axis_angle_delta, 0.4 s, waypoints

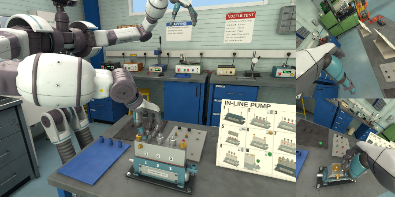R 635 -250 189, 0 0 -100, 44 90 0, 16, tips 14 38 153, 36 73 153, 7 77 155. L 636 371 631, -1 0 -100, -96 -27 1, 119, tips 21 14 152, 30 -130 154, 6 -130 154. Base. Camera 873 -817 540, -36 88 -32, 93 37 -3

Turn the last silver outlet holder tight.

right position: 0.3 -0.1 0.0; rotation: -0.26 -0.22 -0.94 0.4; gripper: 2.8; thumb: 0.3 -0.6 0.0; index: -0.1 0.9 0.0; middle: 0.0 0.8 0.0
left position: 0.1 0.0 -0.1
base: 0.0 0.0 0.0
